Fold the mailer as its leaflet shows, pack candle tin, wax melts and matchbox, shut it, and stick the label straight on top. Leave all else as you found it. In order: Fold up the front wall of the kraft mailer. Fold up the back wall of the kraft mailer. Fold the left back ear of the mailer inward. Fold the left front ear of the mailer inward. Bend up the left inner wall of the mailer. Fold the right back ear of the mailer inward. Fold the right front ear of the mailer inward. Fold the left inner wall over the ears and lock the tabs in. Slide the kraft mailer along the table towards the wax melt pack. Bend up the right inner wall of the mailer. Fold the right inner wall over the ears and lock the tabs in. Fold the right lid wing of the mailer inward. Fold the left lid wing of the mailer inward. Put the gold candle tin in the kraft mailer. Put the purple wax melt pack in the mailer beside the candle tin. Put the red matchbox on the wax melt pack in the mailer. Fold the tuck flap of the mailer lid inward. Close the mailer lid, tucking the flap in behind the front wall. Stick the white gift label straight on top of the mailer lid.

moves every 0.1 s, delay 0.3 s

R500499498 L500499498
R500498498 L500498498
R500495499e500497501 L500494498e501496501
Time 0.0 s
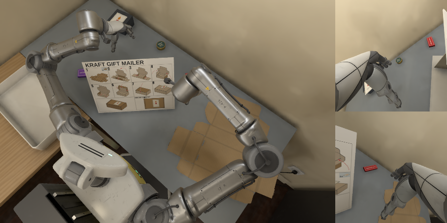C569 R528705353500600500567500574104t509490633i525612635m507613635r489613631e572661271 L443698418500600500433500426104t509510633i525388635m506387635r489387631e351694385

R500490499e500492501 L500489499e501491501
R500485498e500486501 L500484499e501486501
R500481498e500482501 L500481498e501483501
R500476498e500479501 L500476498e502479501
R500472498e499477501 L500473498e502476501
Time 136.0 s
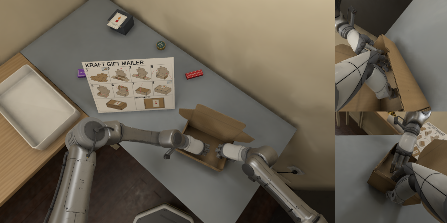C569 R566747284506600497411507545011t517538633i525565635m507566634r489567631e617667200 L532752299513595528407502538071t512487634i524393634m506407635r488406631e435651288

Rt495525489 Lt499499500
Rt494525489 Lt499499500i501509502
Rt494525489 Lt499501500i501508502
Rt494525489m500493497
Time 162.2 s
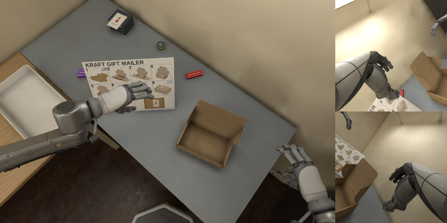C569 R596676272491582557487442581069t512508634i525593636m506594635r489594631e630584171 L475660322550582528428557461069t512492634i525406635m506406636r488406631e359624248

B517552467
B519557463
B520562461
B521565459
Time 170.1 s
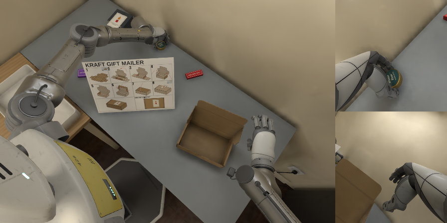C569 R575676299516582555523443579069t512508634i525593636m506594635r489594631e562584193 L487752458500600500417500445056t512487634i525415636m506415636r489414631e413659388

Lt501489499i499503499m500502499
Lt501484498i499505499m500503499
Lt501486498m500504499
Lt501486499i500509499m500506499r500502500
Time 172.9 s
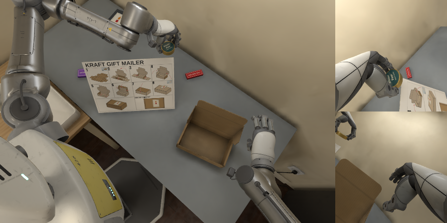C569 R575676299516582555523443579069t512508634i525593636m506594635r489594631e562584193 L500670385501600501417501445051t513484634i525418636m506418636r489424631e389615392

L523506432t500486498e565512494
L523505432t500486498e567511490
L522506431t500486498e570512483
L522505432t500486498e570509477
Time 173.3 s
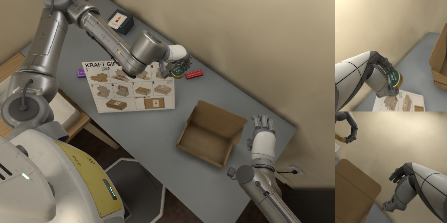C569 R575676299516582555523443579069t512508634i525593636m506594635r489594631e562584193 L509672360500600500417500445051t513485634i525418636m506418636r489424631e411620393

L522506433t500486498e569508471
L521510434t500486498
L519517437t500486498
L515531445t500486498
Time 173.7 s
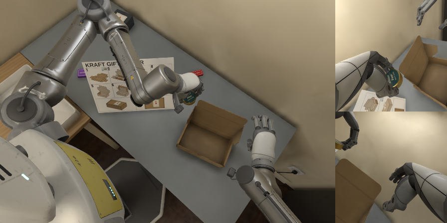C569 R575676299516582555523443579069t512508634i525593636m506594635r489594631e562584193 L519674333500600500417500445051t513484634i525418636m506418636r489424631e439624387

L511544456t500486498e535533468
L505554471t500486498e519537478
L500560482t500486498e508541484
L497564488t500486498e502542487
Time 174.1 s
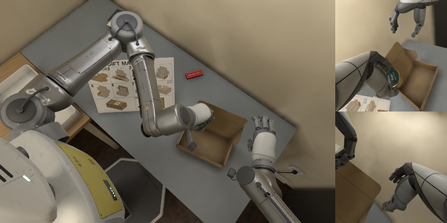C569 R575676298516582555523443579069t512508634i525593636m506594635r489594631e562584193 L528684305500600501417500445051t513484634i525418636m506418636r489424631e464631372

L497562492t500486498e498540489
L499554504t500486499e491532497
L502543518t500486499e485522506
L505529531t500486498e481510514
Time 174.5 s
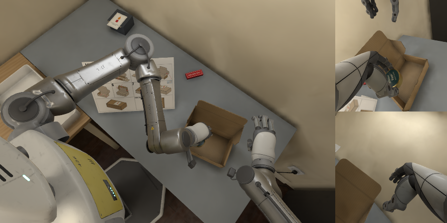C569 R575676299516582555523443579069t512508634i525593636m506594635r489594631e562584193 L530709297500600500417500445051t513484634i525418636m506418636r489424631e471647363

L506518536t500486498e481502517
L504508526t500486498e487498513
Lt500486498
Lt500486498
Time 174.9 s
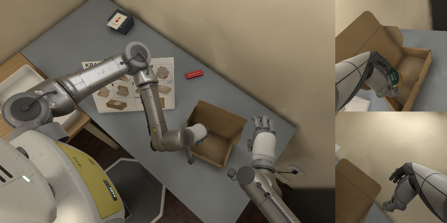C569 R575676298516582555523443579069t512508634i525593636m506594635r489594631e562584193 L532725304500600500417500445051t513484634i525418636m506418636r489424631e466656364

Lt500486498
Lt500486498
L498499501t500486498
L498499502t500486498
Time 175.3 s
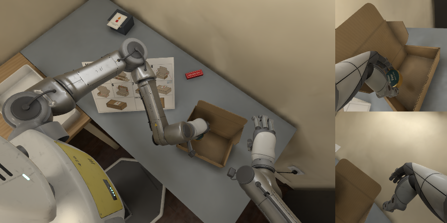C569 R575676299516582555523443579069t512508634i525593636m506594635r489594631e562584193 L532727308500600500417500445051t513484634i525418636m506418636r489424631e463656367

L497500503t500486498
Lt500486498
Lt500486498
L499499500t500486498
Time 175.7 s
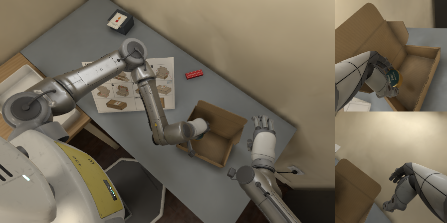C569 R575676299516582555523443579069t512508634i525593636m506594635r489594631e562584193 L532727309500600500417500445051t513484634i525418636m506418636r489424631e463656367

Lt500486498
L499501500500499500500t500486498
L499513499t500486498
L499526498t500486498
L499534499t500486499e498520492
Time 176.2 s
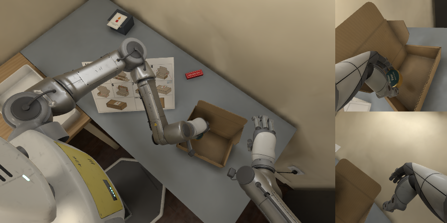C569 R575676298516582555523443579069t512508634i525593636m506594635r489594631e562584193 L532727309500600500417500445051t513484634i525418636m506418636r489424631e462656367

L499535499t500486499e498520491
L499534500t500486498e497519492
L498531500t500486498e497519492
L498523500t500486498e497514494
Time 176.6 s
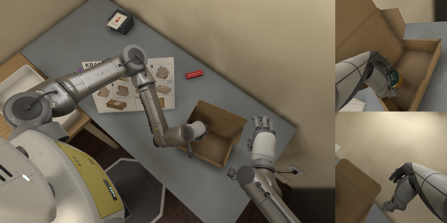C569 R575676298516582555523443579069t512508634i525593636m506594635r489594631e562584193 L533738309500600500417500444051t513485634i525418636m506418636r489424631e462662365

L498515500t500486498e497510496
L499507500t500486498e499504498
Lt500486498
Lt500486498
